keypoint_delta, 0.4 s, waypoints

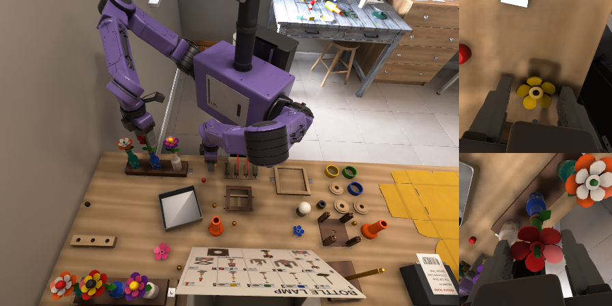R -258 613 490, 0 100 0, -80 0 60, 54. L -32 814 522, 0 100 0, 1 0 100, 52. Base. Camera 833, 4 81 58, 100 -5 0

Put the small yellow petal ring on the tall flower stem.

R500499500509501494491501507 L500500500500500486500500514 B500500500
